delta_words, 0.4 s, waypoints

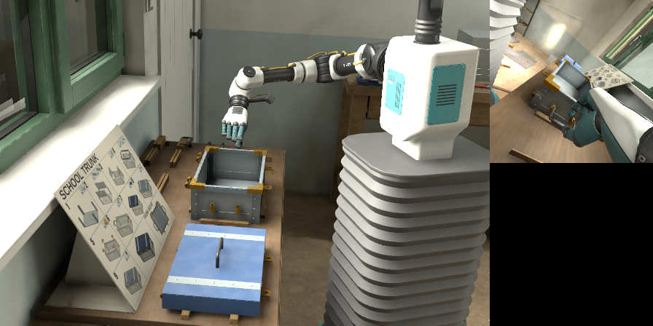R 8 649 1697, -3 95 -31, -9 -31 -95, 11, tips 15 29 124, 15 66 126, 6 43 73, -10 39 64, -21 39 59. Base. Camera 765, 2 38 92, 100 -4 0

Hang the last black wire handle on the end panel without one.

R left 4 up 2 away 3 tipnear 1 cw 1 close 1t500499501i500500500m500500501r500501502l500500501 B500500500
